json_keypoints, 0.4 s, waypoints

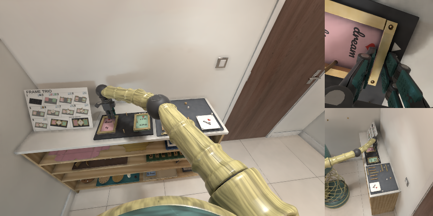R 894 278 41, 0 0 -100, 100 -4 0, 22. Base. Head -9 40. Camera 134 -13 722, 75 -11 -65, -15 -99 0
{"arm": {"points": [893.7, 278.1, 160.5, 873.1, 278.8, 40.5, 915.3, 277.3, 40.6]}, "base": [0.0, 0.0, 0.000], "head": [-0.149, 0.705]}

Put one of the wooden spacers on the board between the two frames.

{"arm": {"points": [893.3, 275.8, 206.7, 872.7, 276.3, 86.6, 915.0, 274.9, 86.8]}, "head": [-0.147, 0.704]}
